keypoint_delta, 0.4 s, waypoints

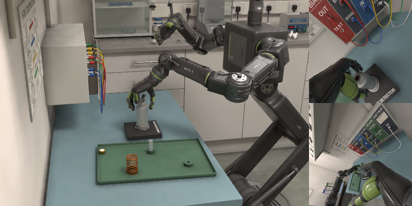R 73 374 1923, 30 6 -95, -92 28 -28, 96, tips 15 -12 123, 21 106 124, 4 106 125, -13 107 122, -28 104 102. L -52 602 1538, 0 100 -1, 100 0 4, 57, tips 15 -11 124, 24 -82 125, 6 -83 126, -10 -41 63, -22 -39 58. Base. Camera 1519, 0 36 93, 100 0 0

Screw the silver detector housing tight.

R500500501500500499500500499 L497500500473500549528500450t500500500i500500500m500500500r500501502l501500502
